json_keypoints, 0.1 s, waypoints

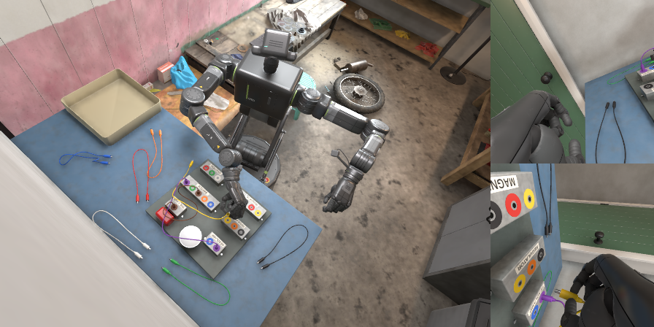R 717 118 133, 80 -14 -59, 22 97 7, 1, tips 18 35 106, 19 56 108, 6 45 63, -10 43 56, -22 41 51. L 538 434 190, 36 -21 -91, -93 0 -37, 11, tips 17 -29 106, 18 -65 108, 6 -43 74, -10 -40 66, -22 -39 60. Base. Camera 1066 204 1103, -52 -10 -85, -40 91 13
{"right": {"points": [621.6, 134.6, 203.1, 714.9, 107.8, 131.8, 719.4, 127.8, 133.2], "thumb": [18.2, 34.8, 106.1], "index": [18.6, 56.1, 107.6], "middle": [6.5, 44.7, 62.6], "ring": [-9.9, 42.7, 56.1], "little": [-21.6, 41.3, 50.9]}, "left": {"points": [494.5, 459.4, 298.7, 523.8, 434.4, 184.1, 552.2, 434.4, 195.4], "thumb": [17.2, -28.8, 106.4], "index": [17.6, -65.4, 107.5], "middle": [6.2, -43.2, 74.4], "ring": [-10.1, -40.4, 66.2], "little": [-21.6, -39.1, 59.6]}, "base": [0.0, 0.0, 0.000]}

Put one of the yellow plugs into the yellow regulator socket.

{"right": {"points": [620.3, 133.3, 177.8, 713.9, 108.2, 106.3, 718.1, 127.7, 107.8], "thumb": [19.1, 42.8, 102.2], "index": [20.6, 47.7, 102.3], "middle": [6.5, 44.2, 63.2], "ring": [-10.0, 42.5, 56.1], "little": [-21.0, 41.0, 51.3]}, "left": {"points": [494.3, 459.9, 298.9, 523.7, 434.8, 184.2, 552.1, 434.8, 195.6], "thumb": [17.1, -28.4, 106.2], "index": [17.6, -65.5, 107.6], "middle": [6.1, -43.3, 73.6], "ring": [-10.2, -40.5, 66.5], "little": [-21.3, -39.2, 60.4]}, "base": [-0.1, 0.4, 0.000]}
